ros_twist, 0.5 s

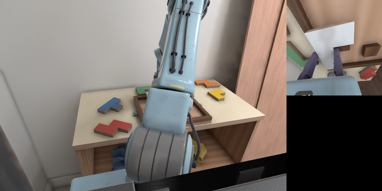R 563 -178 66, 0 -1 -100, -100 -1 0, 43. Base. Camera -165 83 486, 85 -19 -49, -22 -98 0

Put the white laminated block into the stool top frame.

twist: {linear: {x: 0.001, y: -0.005, z: -0.012}, angular: {x: 0.00, y: 0.00, z: 0.00}}
gripper: {position: 0.030}
cmd_vel: {linear: {x: 0.000, y: 0.000}, angular: {z: 0.000}}
